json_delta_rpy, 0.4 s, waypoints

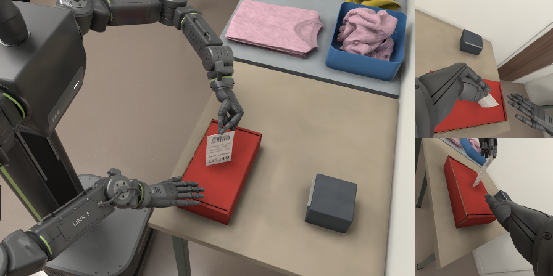R 439 -146 863, 13 10 -99, 80 58 16, 25, tips 47 87 62, 22 120 81, 4 129 85, -15 121 82, -34 105 70. L 530 43 963, -23 -89 -40, -91 5 41, 0, tips 9 -38 103, 17 -40 105, 5 -36 60, -8 -34 53, -18 -33 48. Base. Camera 654 -598 1760, -15 60 -79, 97 24 0

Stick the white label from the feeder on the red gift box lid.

{"right": {"position": {"x": -0.1, "y": 0.1, "z": -0.8}, "thumb": {"thumb_x": -0.4, "thumb_y": 0.1, "thumb_z": 0.2}, "index": {"index_x": -0.1, "index_y": -0.8, "index_z": 0.7}, "middle": {"middle_x": 0.0, "middle_y": -0.5, "middle_z": 0.3}, "ring": {"ring_x": -0.1, "ring_y": 0.0, "ring_z": -0.1}, "little": {"little_x": -0.1, "little_y": -0.5, "little_z": 0.3}}, "left": {"position": {"x": 0.5, "y": -12.9, "z": 6.5}, "rotation": {"roll": 0.0, "pitch": 0.0, "yaw": -8.4}, "thumb": {"thumb_x": 3.1, "thumb_y": -5.9, "thumb_z": -2.0}, "index": {"index_x": 1.0, "index_y": 8.0, "index_z": -4.0}, "middle": {"middle_x": 0.0, "middle_y": -0.2, "middle_z": -2.5}, "ring": {"ring_x": -1.0, "ring_y": 0.0, "ring_z": -1.5}, "little": {"little_x": 0.0, "little_y": 0.0, "little_z": -1.8}}}
